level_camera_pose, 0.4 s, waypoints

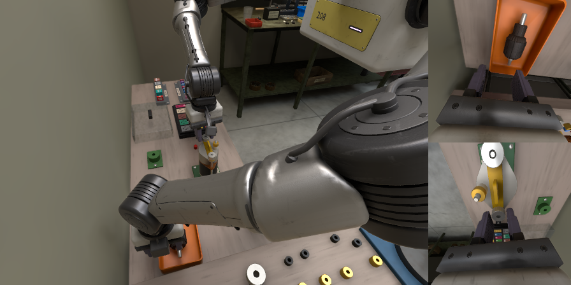R -20 424 486, 0 100 0, -92 0 -38, 28. L -100 490 183, 0 100 0, 97 0 23, 50. Base. Camera 591, 2 69 73, 100 -3 0
R495606372500600500408500462028 L475622296500600500597500523050 B500500500

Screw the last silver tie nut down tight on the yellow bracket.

R493606369500600500474500403000 L475622296499600500597501523050
